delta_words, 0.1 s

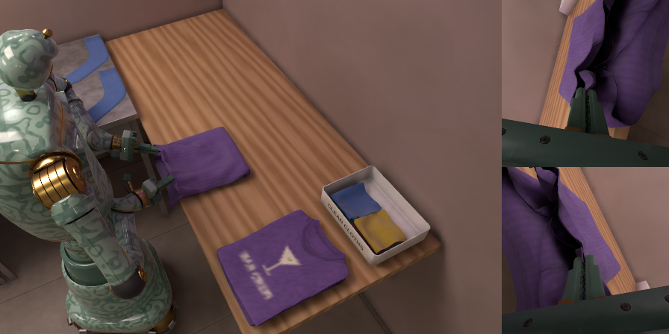R -324 1118 892, 61 22 76, 40 -91 -5, 3. L -403 1117 1034, 95 31 3, -30 93 -20, 3. Base. Camera 1984, -3 77 64, 100 3 0

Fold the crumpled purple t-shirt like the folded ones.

R left 5 down 8 near 2 tipright 1 close 3 L left 4 down 8 near 2 tipaway 1 tipright 1 open 2 B500500500
